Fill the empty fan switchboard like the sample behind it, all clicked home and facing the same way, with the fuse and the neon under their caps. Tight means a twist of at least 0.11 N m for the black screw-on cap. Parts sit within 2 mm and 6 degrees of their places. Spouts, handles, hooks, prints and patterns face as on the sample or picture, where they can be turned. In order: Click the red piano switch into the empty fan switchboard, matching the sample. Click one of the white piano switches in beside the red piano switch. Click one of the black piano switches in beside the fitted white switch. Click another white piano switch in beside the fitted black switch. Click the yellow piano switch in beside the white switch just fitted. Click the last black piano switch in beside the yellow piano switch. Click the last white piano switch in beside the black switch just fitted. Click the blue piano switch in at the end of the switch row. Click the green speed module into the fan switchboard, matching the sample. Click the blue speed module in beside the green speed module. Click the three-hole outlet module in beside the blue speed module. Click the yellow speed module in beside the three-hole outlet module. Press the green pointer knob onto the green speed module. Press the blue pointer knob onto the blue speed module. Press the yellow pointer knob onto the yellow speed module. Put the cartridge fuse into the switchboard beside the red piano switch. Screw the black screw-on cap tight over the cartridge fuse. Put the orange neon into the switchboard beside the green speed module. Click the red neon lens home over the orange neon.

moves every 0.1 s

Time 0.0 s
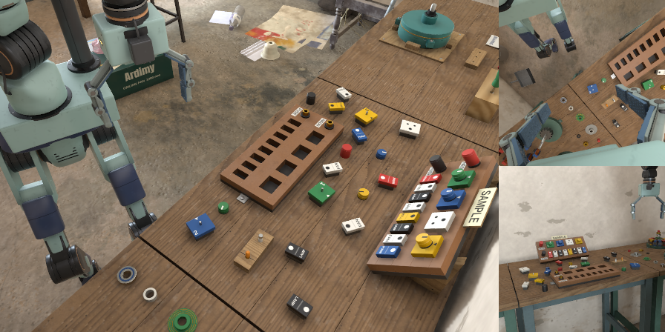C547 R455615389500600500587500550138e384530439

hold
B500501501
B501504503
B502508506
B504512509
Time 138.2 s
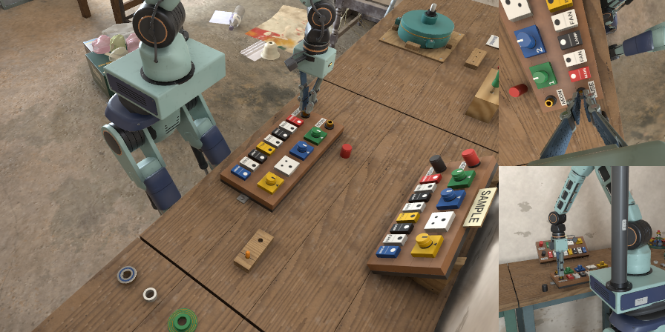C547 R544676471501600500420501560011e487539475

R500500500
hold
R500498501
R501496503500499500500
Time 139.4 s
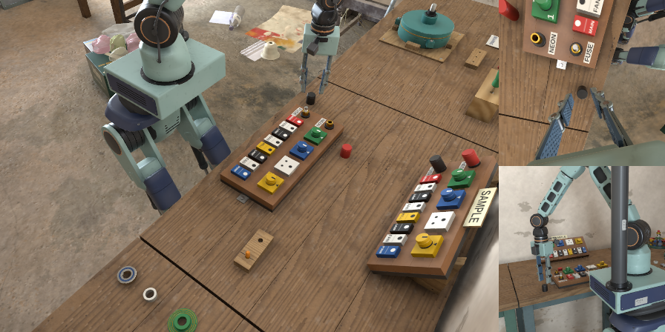C547 R552677496500600499401501513042e494542481

hold
hold
hold
R500506500
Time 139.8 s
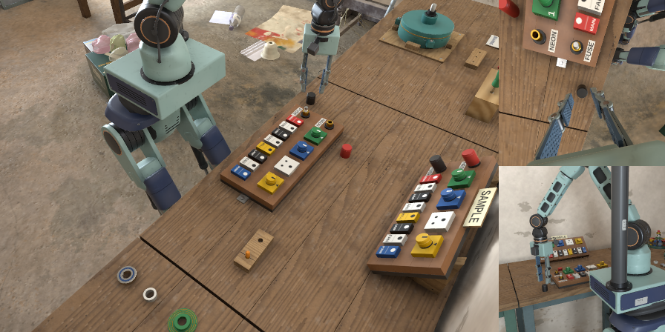C547 R552677496501600500401501513042e494542481

R500513500
R500516500
R500515500
R500511500
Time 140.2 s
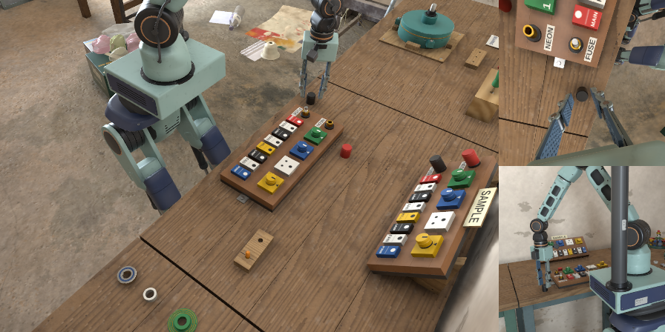C547 R552683496501600500401501513042e498545481

R500507500
R500503500
hold
hold
R500500500500500500474
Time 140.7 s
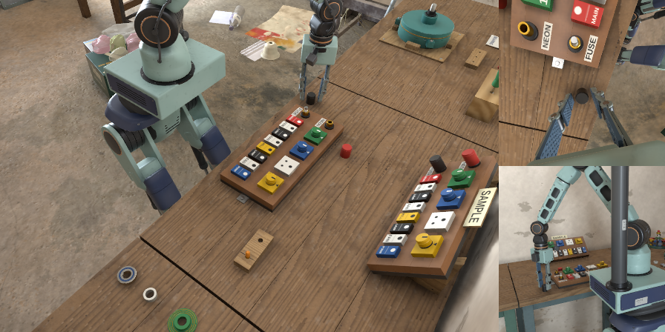C547 R552685496501600500401501513042e499546482

hold
hold
hold
hold
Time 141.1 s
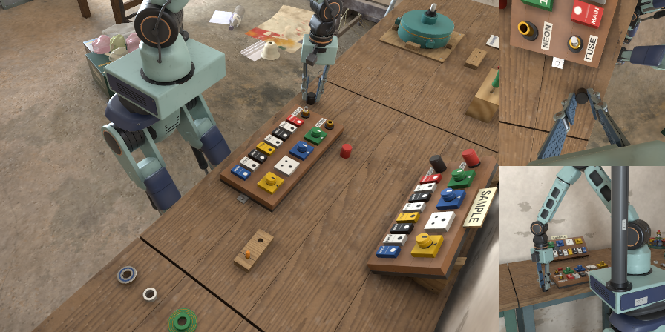C547 R552685496501600500401501513027e499546482

hold
hold
hold
R499490496500493500500
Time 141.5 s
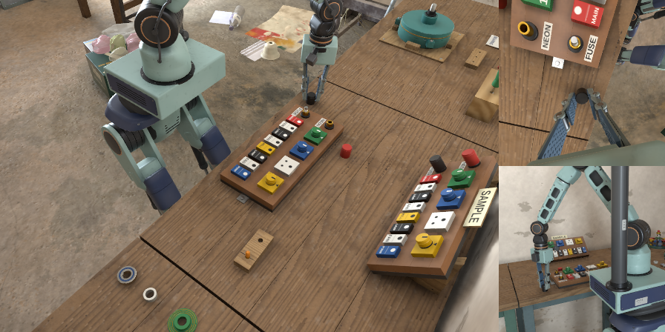C547 R552685496501600500401501513027e499546482

R498480492500485500500
R496473485501473500500
R494474480500462500500
R493475476500454500500
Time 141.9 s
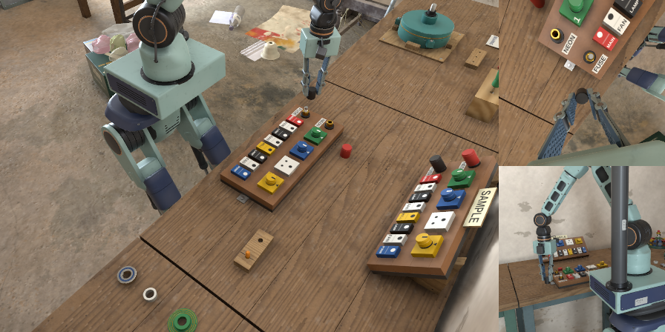C547 R550675490501600500403501475027e491541475

R492477474500450501500e478490483
R492481473500449501500
R493486474500449500500
R493493475500452500500
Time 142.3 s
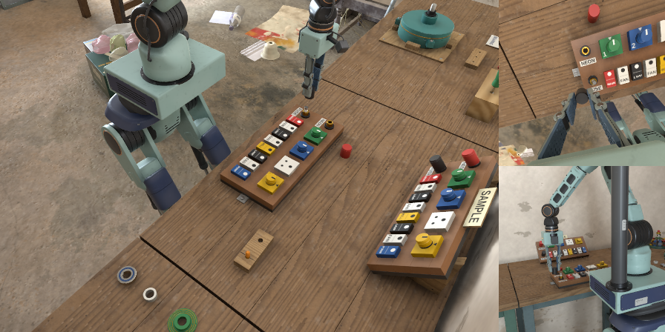C547 R547666479501600500446501416027e482537468

R493500477500456500500
R496504484499467500500
R498504490499480500500
R499502496500490500500
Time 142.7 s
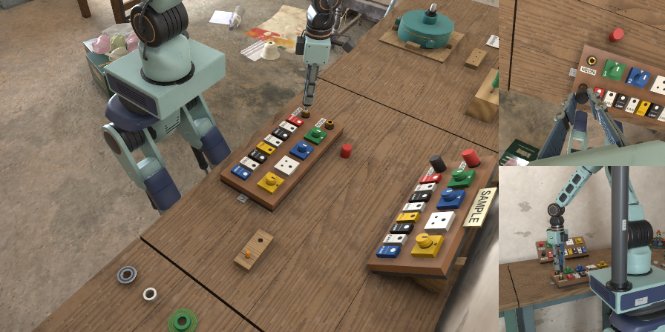C547 R544667472501600500493500400027e480537462

hold
hold
R500500500
hold
R500502499
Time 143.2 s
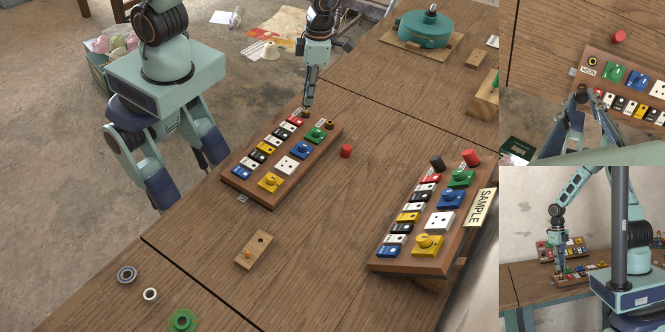C547 R544667471501600500496500400027e480537462

R500504500
R500506500
R500507500
R500509500
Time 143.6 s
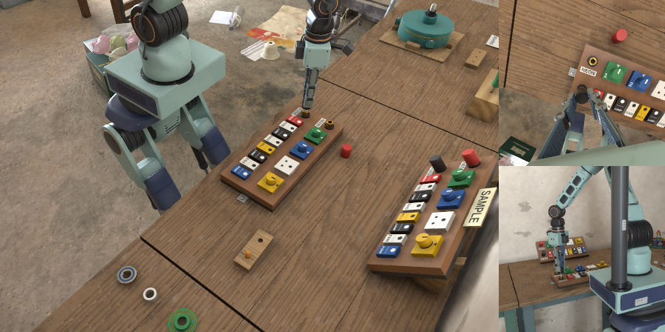C547 R544669471501600500496500400027e481538461

R500511500
R500511500
R499511500499500500500
R500507500
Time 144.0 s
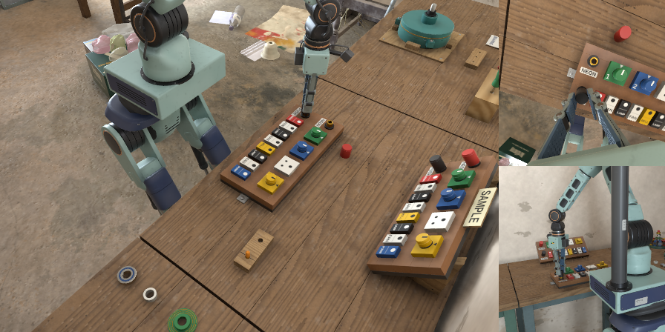C547 R544674471501600500496500400027e485540460

hold
hold
R500502500500509500500
R500502500500520500500
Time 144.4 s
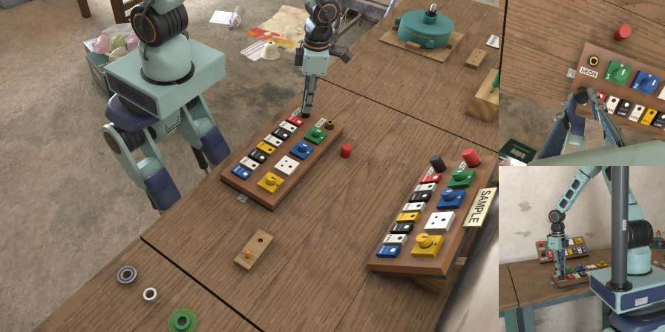C547 R544674471501600500491500400027e485540460

R500502500500535500500
R500502500500547500500
R500502500500553500500
R500502500500554500500
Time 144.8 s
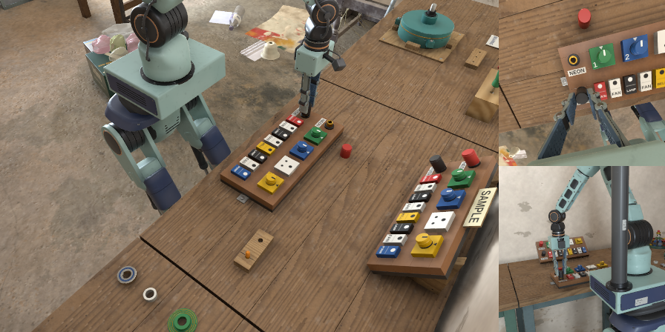C547 R544674471501600500434500425027e485539465

R500502500500555500500
R500502500500556500500
R500502500500556500500
R500502500500556500500
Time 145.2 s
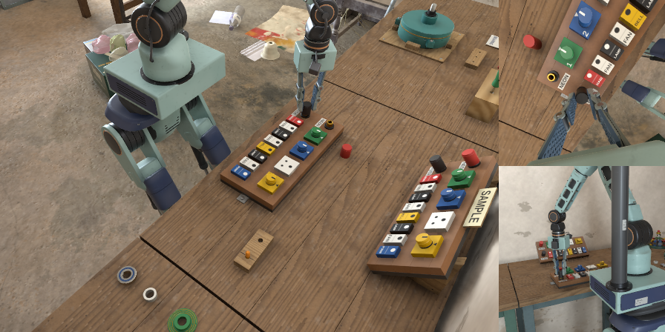C547 R544674471501600500400501496027e486539470

R500501500500556500500e503499516
R501501500500555500500
R501501500500556500500
R501501500500555500500
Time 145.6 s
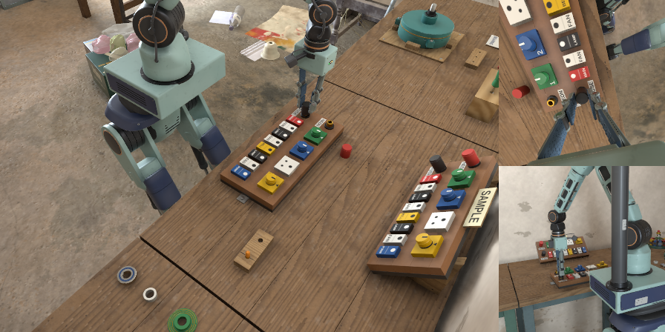C547 R544674471500600500430501571027e487538476

R501501500500554499500
R501501500500555499500
R501501500500555500500
R501501500500555500500
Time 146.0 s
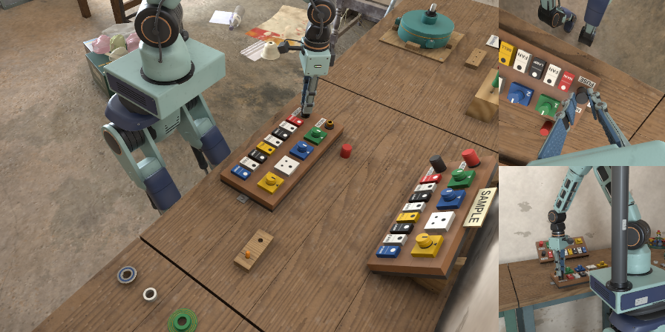C547 R544674471500600500503500600027e487538481

R501501500500555499500
R501501500500555500500
R501501499500555500500
R501501499500555499500e502503517
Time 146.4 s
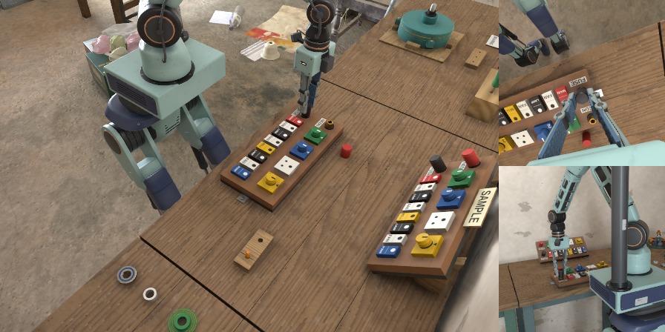C547 R544675471500600500575500566027e488539486

R501501499500555500500
R501501499500556500500
R501501499500556500500
R501501499499555500500
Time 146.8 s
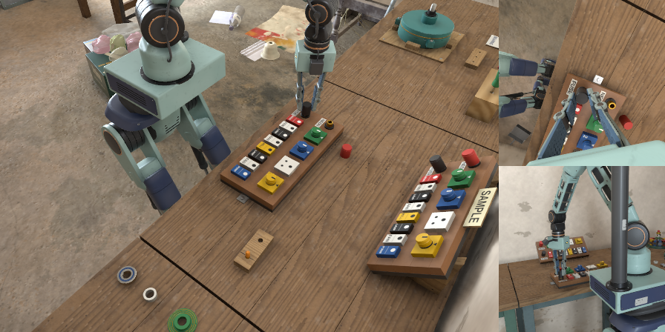C547 R544675471500600500600500491027e489540493

R500501499499555500500
R500501499500555500500
R500501499500555500500
R500501499499555500500
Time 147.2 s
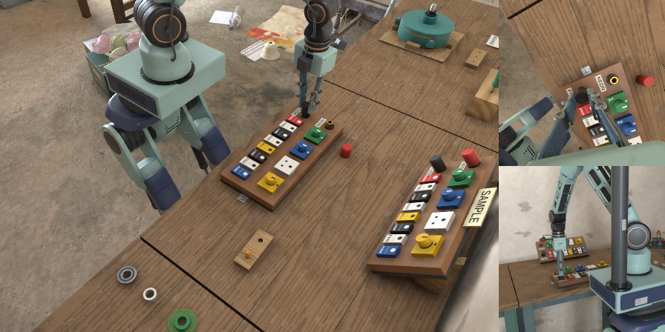C547 R544675471501600500561500421027e489542500

R500501500500554500500
R500501500500552500500
R500501500500541500500e503509519
R500501500500527500500
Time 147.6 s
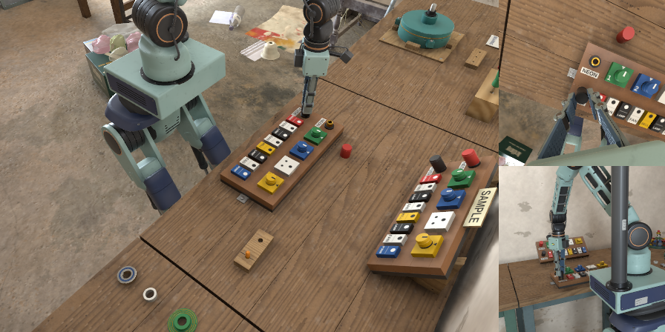C547 R544675471501600500493500400027e490545507

R500501500500514500500
hold
hold
R500501500500500501515
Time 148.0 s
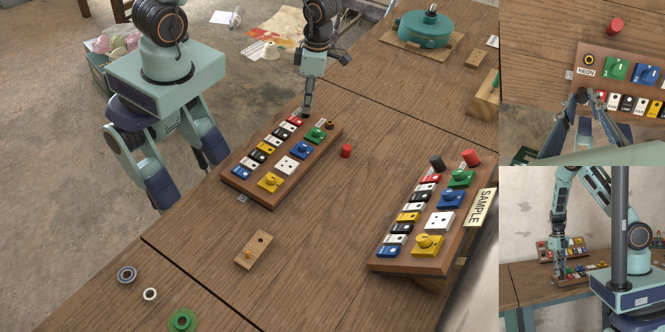C547 R544675471501600500481500402027e491546509

hold
R500500500500499500500
hold
R500500500500498500500
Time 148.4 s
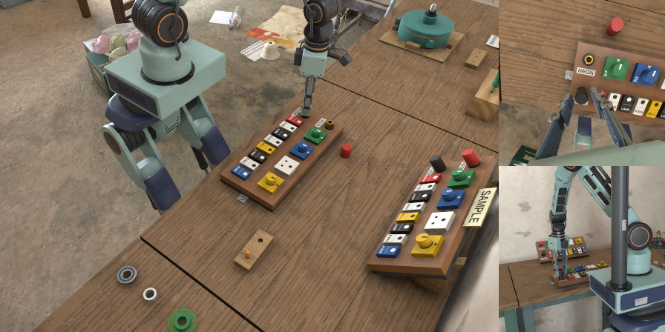C547 R544675471501600500481500402042e491546509

R500500500500491500500
R500500500500481500500
R500500500500466500500
R501500500500453500500
